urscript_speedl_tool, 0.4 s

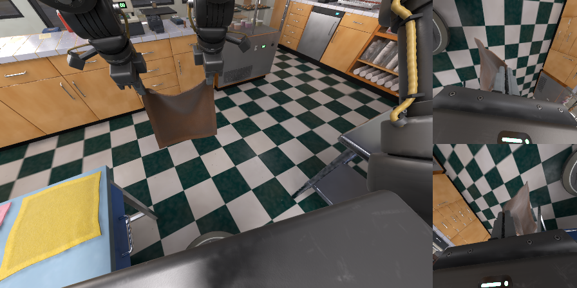R -23 242 463, -8 93 37, 20 37 -91, 3. L -233 246 411, -8 93 36, -20 -37 90, 4. Base. Head -14 52. Camera 1422, 0 78 62, 100 0 0

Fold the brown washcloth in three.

speedl(in_tool([0.000, 0.000, 0.000, 0.00, 0.00, 0.00]), a=5) # right
rq_move(255) # right
speedl(in_tool([0.000, 0.000, 0.000, 0.00, 0.00, 0.00]), a=5) # left
rq_move(255) # left
set_base([0.310, 0.000, -0.006])
set_head([0.00, 0.00])
